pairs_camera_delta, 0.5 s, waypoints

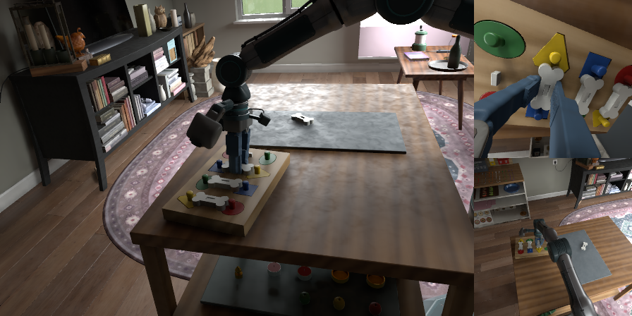R -2 26 969, 2 93 36, -41 33 -85, 23. Base. Camera 529, -8 -88 -47

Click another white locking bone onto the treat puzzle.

position x=+0 y=-18 z=-6 rotation rx=+0.3 ry=+0.4 rz=+0.1 grip=+15 | base forward=+0 left=+0 turn_left=+0.0
